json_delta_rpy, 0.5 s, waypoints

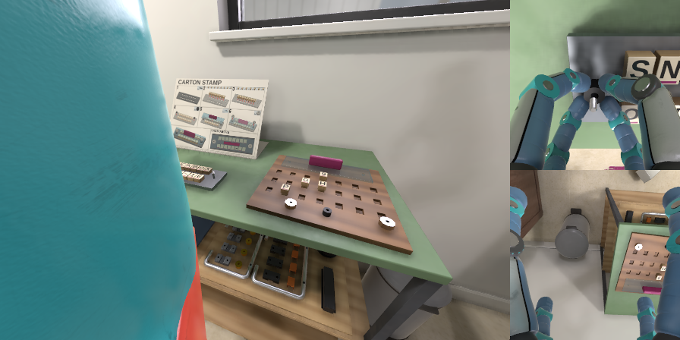R 450 -108 410, 0 0 -100, 0 100 0, 126, tips 0 -73 123, 72 0 123, 0 72 123, -72 0 123. L 80 682 31, 0 0 -100, 100 -7 0, 16, tips 0 14 123, 14 0 123, 0 -16 124, -15 0 123. Base. Head 60 30. Camera 121 78 291, 43 75 -50, 87 -50 0

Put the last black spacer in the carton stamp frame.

{"right": {"position": {"x": 0.4, "y": -1.1, "z": -0.2}, "rotation": {"roll": -0.1, "pitch": -0.2, "yaw": 0.0}}, "left": {"position": {"x": 24.4, "y": -33.7, "z": 42.0}, "rotation": {"roll": -0.1, "pitch": -0.2, "yaw": 0.2}, "grip": 0.22, "thumb": {"thumb_x": 0.0, "thumb_y": 6.9, "thumb_z": 0.1}, "index": {"index_x": 6.0, "index_y": 0.0, "index_z": 0.0}, "middle": {"middle_x": 0.0, "middle_y": -6.0, "middle_z": -1.0}, "ring": {"ring_x": -4.9, "ring_y": 0.0, "ring_z": 0.0}}, "base": {"forward": 0.0, "left": 0.2, "turn_left": 0.0}, "head": {"pan": -0.3, "tilt": 0.0}}
